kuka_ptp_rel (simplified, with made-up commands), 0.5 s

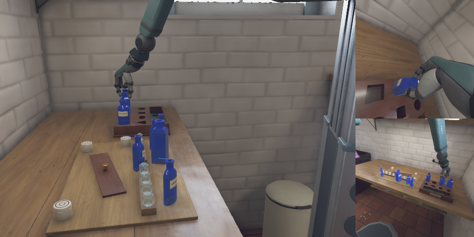R joints 21 86 63 -6 -3, 690 -224 924, -1 -3 -100, 95 -32 0, 21, tips 15 21 125, 16 72 125, 7 44 74. Torso joints 947. Camera 145 840 1159, 28 -92 -28, -96 -29 0

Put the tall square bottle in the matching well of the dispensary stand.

PTP_REL {A1 -1.40, A2 -10.69, A3 14.70, A4 -4.18, A5 -0.38}
GRIP(21.0)
